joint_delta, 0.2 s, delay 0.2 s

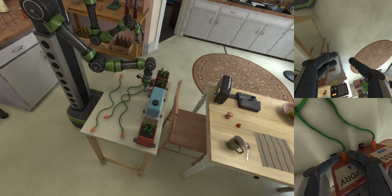R joints -13 31 72 -20 -108 -74, 648 -83 81, 8 34 -94, 13 93 35, 23, tips 0 -20 146, 12 19 146, -12 21 147. L joints 6 -6 136 -42 -89 -123, 459 353 200, 33 16 -93, 26 93 25, 29, tips 0 23 145, 12 -23 146, -12 -23 146. Torso joints 654. Base. Camera 742 -834 877, -7 63 -77, 96 25 12

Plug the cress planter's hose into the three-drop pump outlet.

R493347807340473411506t500496500i500503500m500502500 L334464525506503455501t500500500i500500500m500500500
